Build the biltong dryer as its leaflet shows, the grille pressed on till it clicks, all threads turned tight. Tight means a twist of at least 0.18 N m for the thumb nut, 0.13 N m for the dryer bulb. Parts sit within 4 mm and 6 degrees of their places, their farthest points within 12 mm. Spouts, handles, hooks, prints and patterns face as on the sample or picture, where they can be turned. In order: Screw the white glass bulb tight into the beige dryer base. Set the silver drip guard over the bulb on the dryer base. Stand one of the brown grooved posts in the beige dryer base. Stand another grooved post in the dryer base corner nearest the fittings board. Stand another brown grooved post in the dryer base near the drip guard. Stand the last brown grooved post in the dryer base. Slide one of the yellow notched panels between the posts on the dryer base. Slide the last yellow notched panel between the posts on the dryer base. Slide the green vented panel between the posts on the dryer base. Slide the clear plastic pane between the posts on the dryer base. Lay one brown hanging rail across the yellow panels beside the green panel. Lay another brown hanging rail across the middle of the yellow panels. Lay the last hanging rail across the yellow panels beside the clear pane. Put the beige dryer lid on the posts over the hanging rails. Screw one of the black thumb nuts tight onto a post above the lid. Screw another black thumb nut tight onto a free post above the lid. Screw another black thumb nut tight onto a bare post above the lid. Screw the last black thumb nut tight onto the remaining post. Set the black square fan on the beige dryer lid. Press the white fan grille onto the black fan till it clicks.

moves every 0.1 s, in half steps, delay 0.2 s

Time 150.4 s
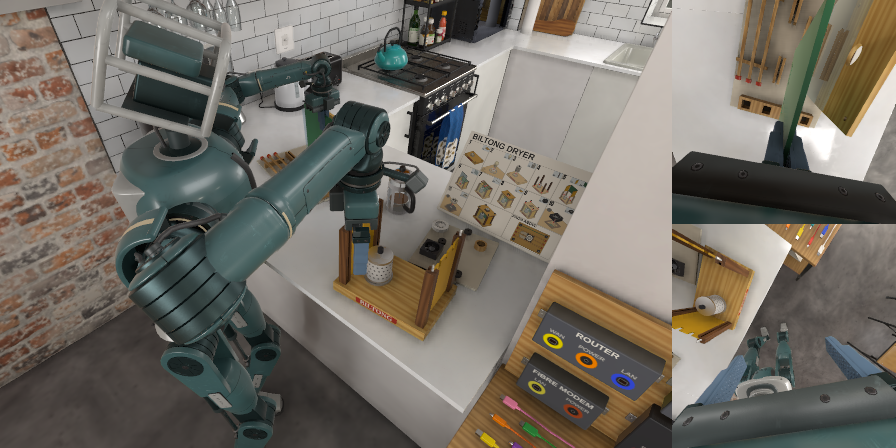C540 R512622370500600500502500400110e468578311 L497667564502600502580497560004e422628554

L550462403498494500500
L550462403498492500500
L550462403500492500500
L550462403500494500500e575468489
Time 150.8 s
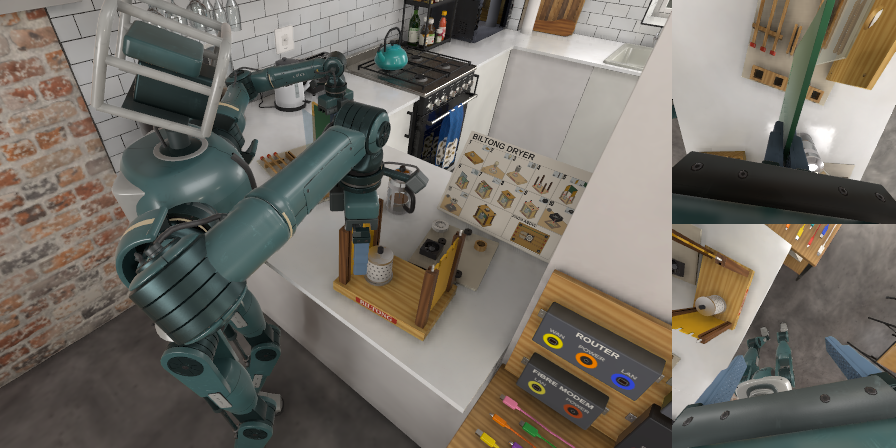C540 R512622370500600500502500400110e468578311 L507659544502600502577497564004e435624555

L550462403498494500500
L550460403498494500500
L550462403498494500500
L552462404500494500500
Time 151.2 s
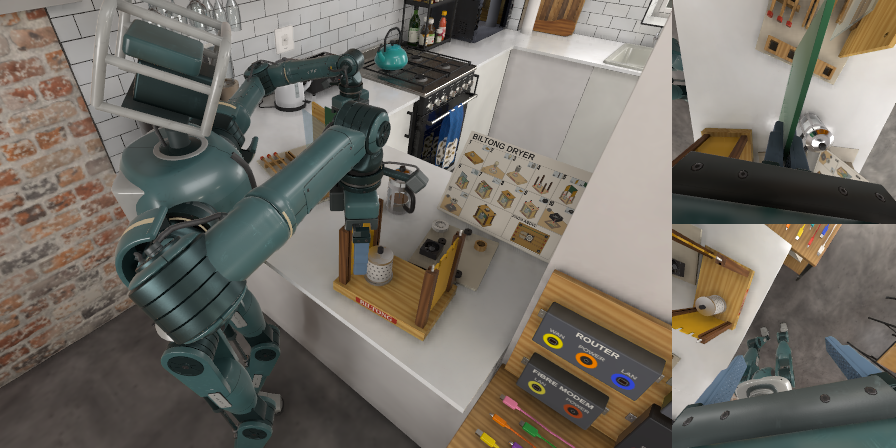C540 R512622370500600500502500400110e468578311 L518651523501600502574498568004e451617552

L552462404500494500500
L550462403500494500500e580458451
L550462403498492500500
L550460405498492500500
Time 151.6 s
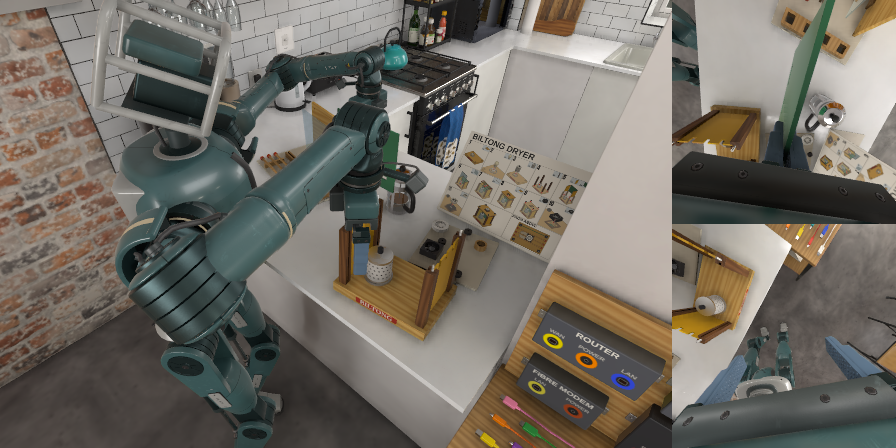C540 R512622370500600500502500400110e468578311 L529644503501600502571498571004e469610544

L550460403500494500500
L550462403500494500500e564456424
L550462403500494500500e556448417
L550462403498494500500e551454412
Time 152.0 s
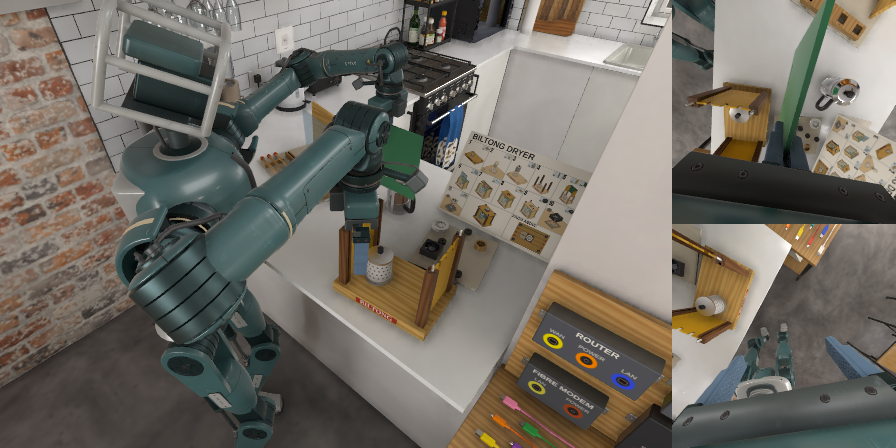C540 R512622370500600500502500400110e468578311 L539636483500600501567499574004e484602529

L550466401498494498500
L552472402500494498500
L550484401500492500500
L545500410500492500500
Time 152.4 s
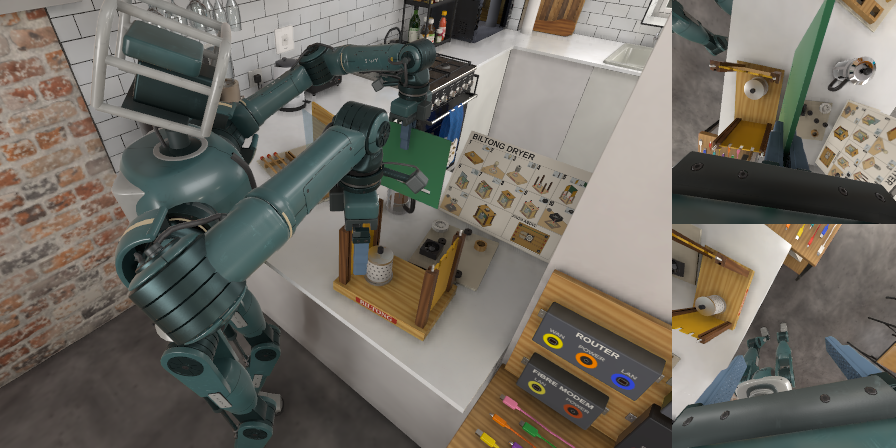C540 R512622370500600500502500400110e468578311 L550629462500600501563499577004e495594509

L529524442
L514542476500502498500
L504534499
L500514502
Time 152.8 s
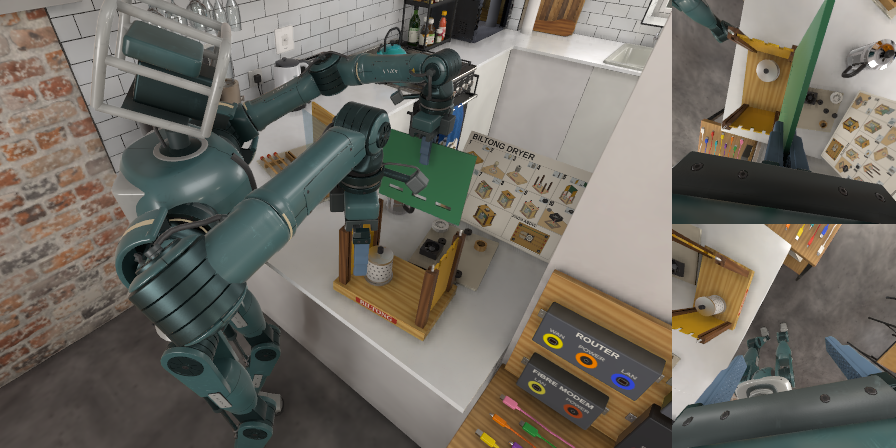C540 R512622370500600500502500400110e468578311 L556631449500600501561499580004e500594496

hold
hold
hold
hold
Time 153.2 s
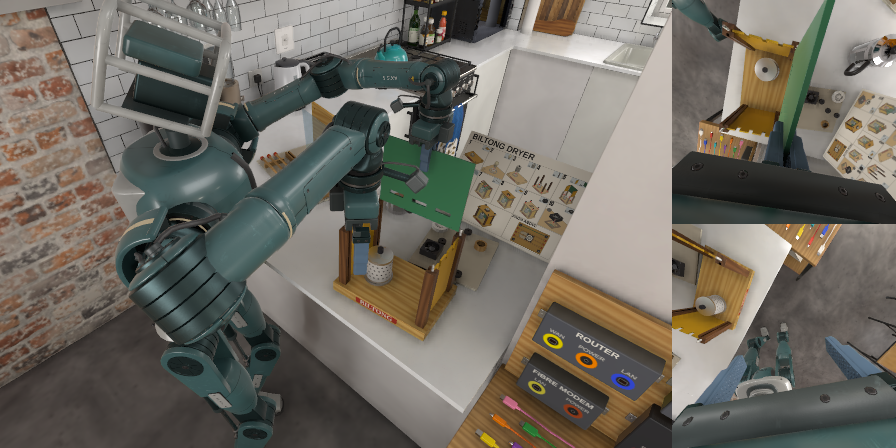C540 R512622370500600500502500400110e468578311 L556634449500600501561499579004e501596497

L500498502
L500498502
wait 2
L500508502498500502500
L500518502
L500522502498500502500
L500516500
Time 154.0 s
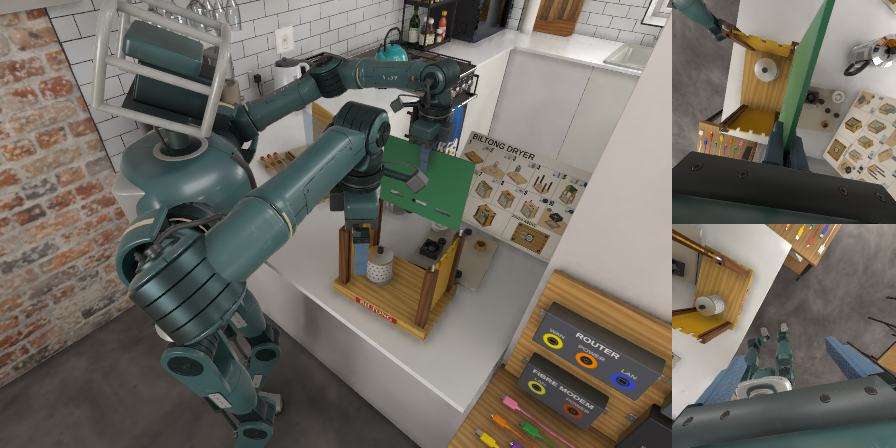C540 R512622370500600500502500400110e468578311 L556635449500600500561500579004e501596497

L500510500
hold
hold
hold
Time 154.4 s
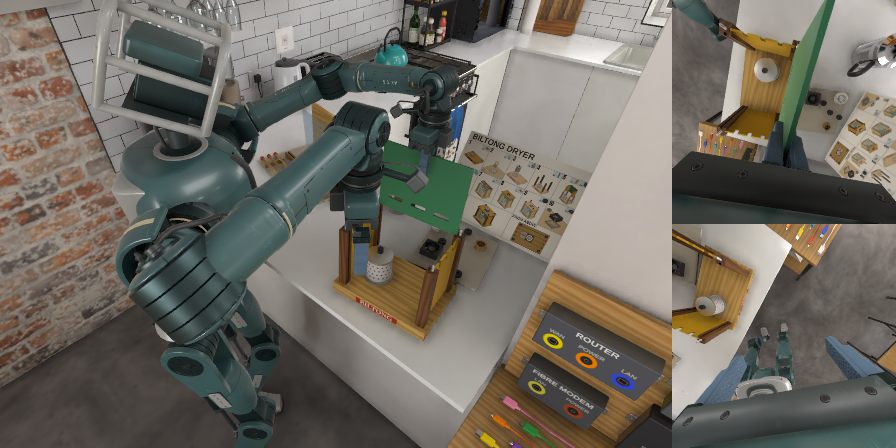C540 R512622370500600500502500400110e468578311 L556639449499600500561501579004e501598499

hold
hold
L498498498
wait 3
L500528498
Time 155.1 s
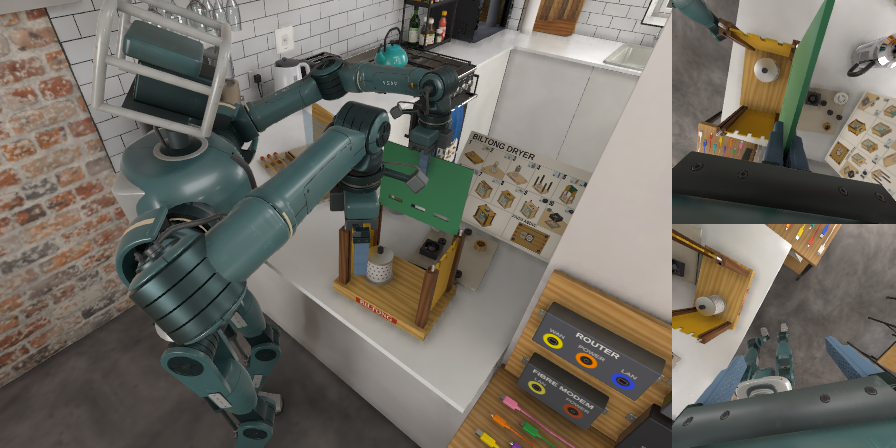C540 R512622370500600500502500400110e468578311 L556638449499600500561500579004e501598499

L500558498
L500576500
L500576500
L498574500
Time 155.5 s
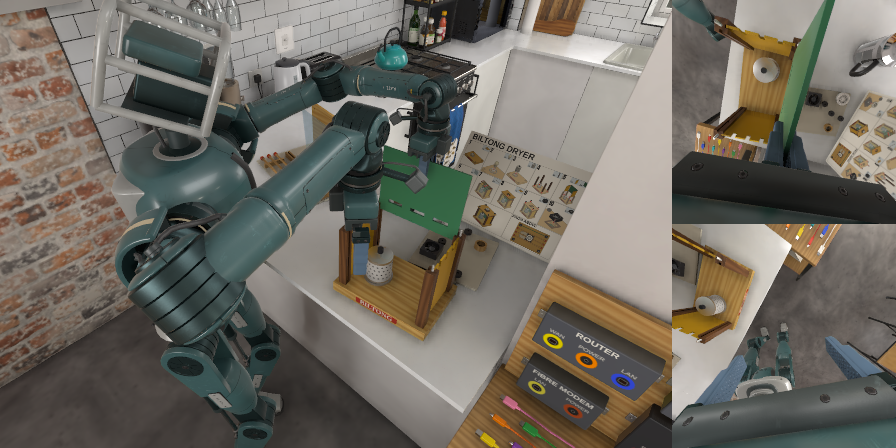C540 R512622370500600500502500400110e468578311 L556644449500600500562500579004e502601500

L498572500
L498572500
L500574500e505528505
L500572500
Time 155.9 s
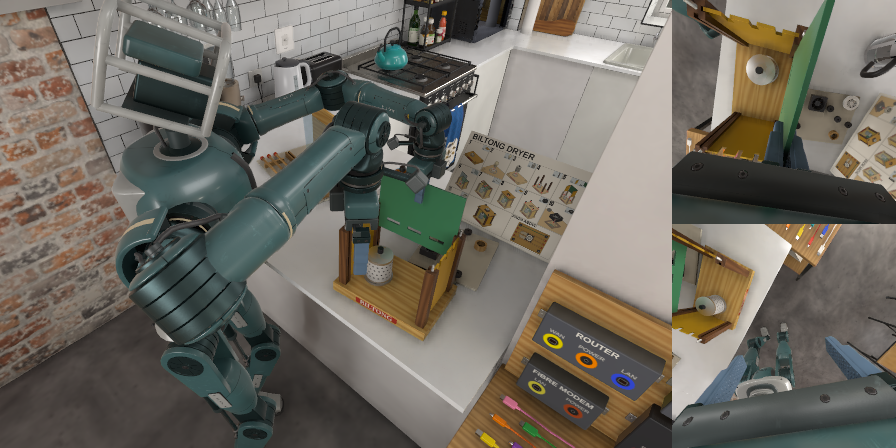C540 R512622370500600500502500400110e468578311 L556662449500600500562500579004e503610503

L498570500
L498566500
L500560500
L500546500
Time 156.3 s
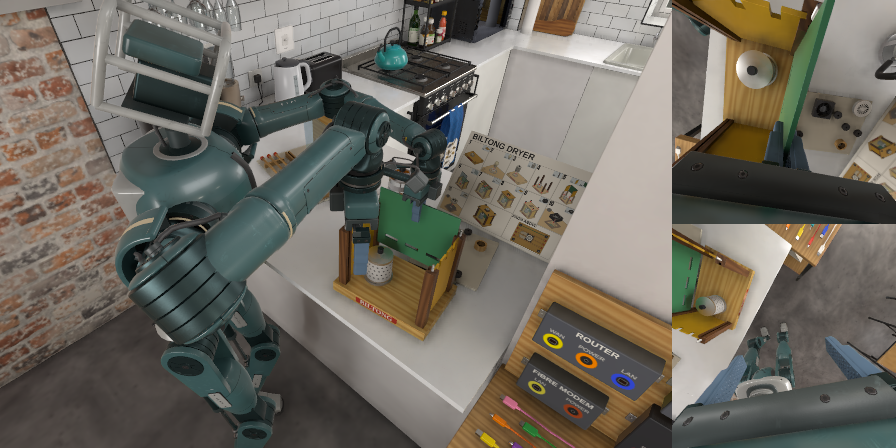C540 R512622370500600500502500400110e468578311 L556677449500600500562500579004e504616503

L498532500
L498516500
hold
hold
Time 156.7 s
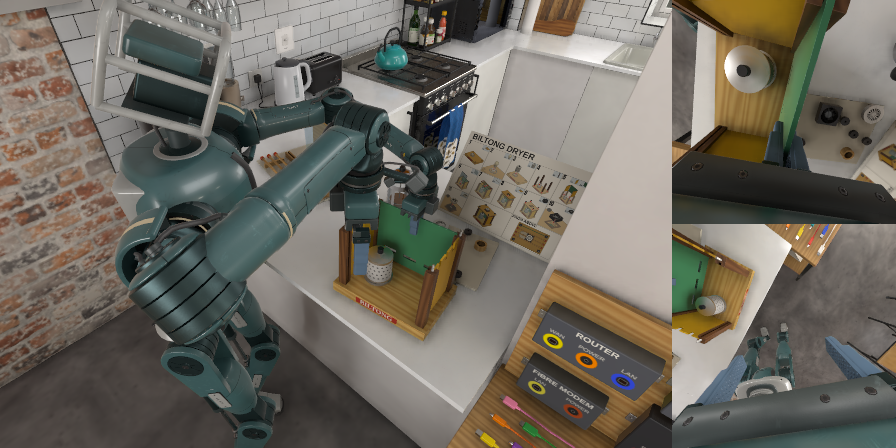C540 R512622370500600500502500400110e468578311 L556686449500600500562500579004e505620503

L500502498500500502522
hold
hold
hold
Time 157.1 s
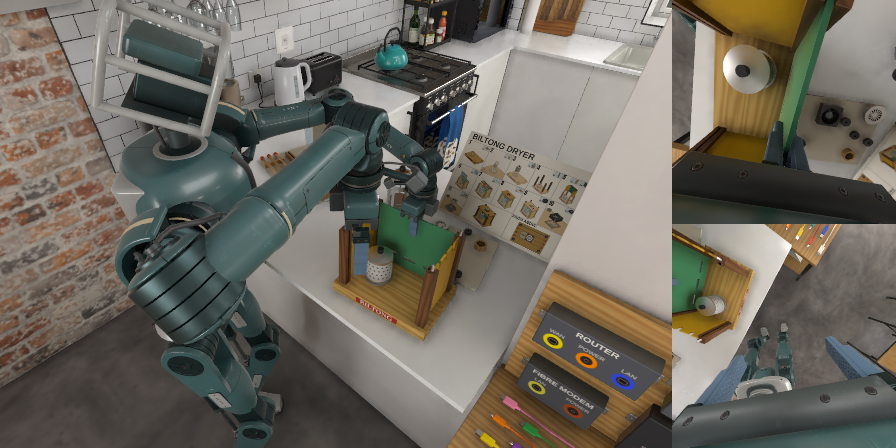C540 R512622370500600500502500400110e468578311 L556686449499600500562501579014e505620503

L500498502
hold
hold
hold
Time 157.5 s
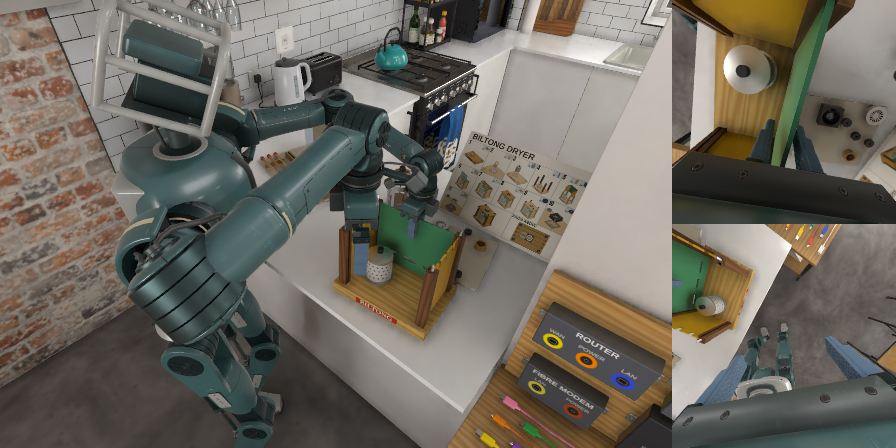C540 R512622370500600500502500400110e468578311 L556686449499600500562501579026e505620503

L500470500
L500440500
L500424500
L497428504
L486444530
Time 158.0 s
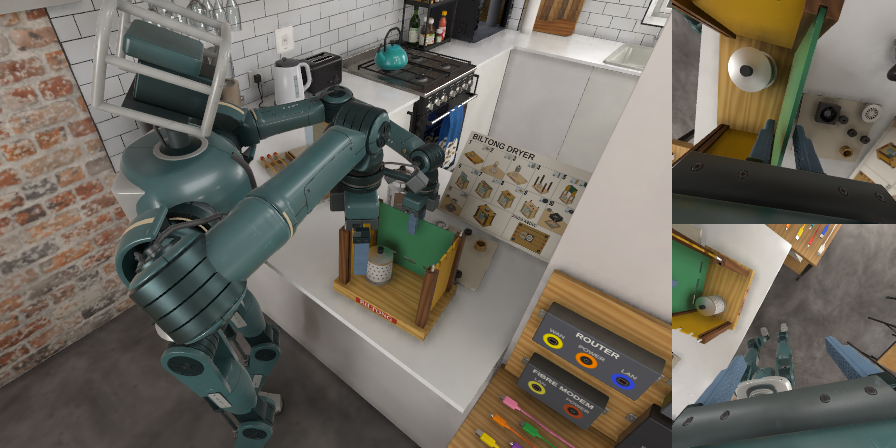C540 R512622370500600500502500400110e468578311 L556680449499600500562501579026e504617503

L473462558500504500500
L462482587500506500500
L456496600500506500500
L455500604500506500500e439498591
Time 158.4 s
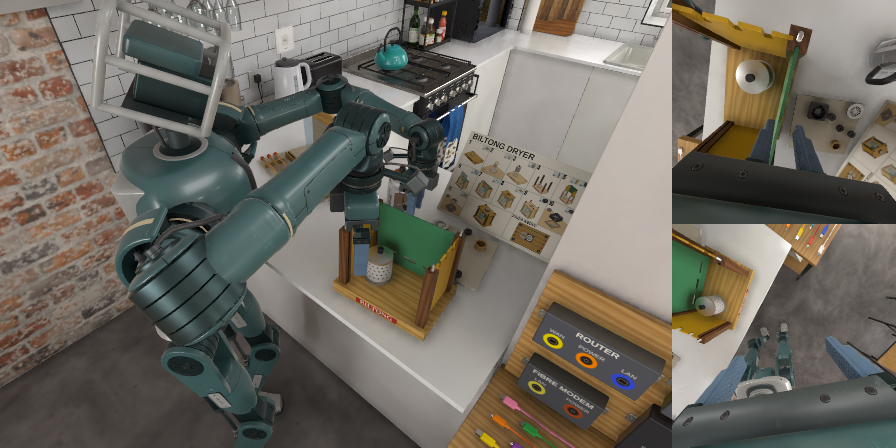C540 R512622370500600500502500400110e468578311 L552668457499600500563501578026e499611514

L455502604502506500500e436500582
L453504603502506500500e431504577
L453504603502506500500
L455504604500508500500
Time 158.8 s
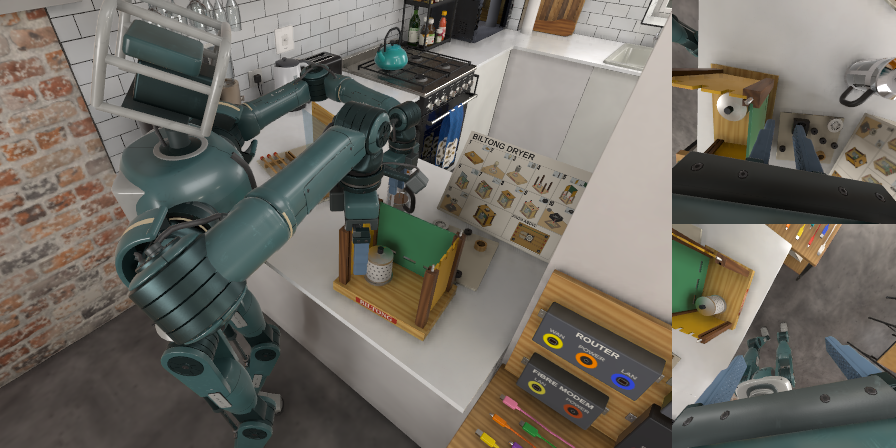C540 R512622370500600500502500400110e468578311 L543668479500600500566500575026e485612532

L455504604500508500500
L455504604502506500500
L455504604502506500500
L455504602502506500500
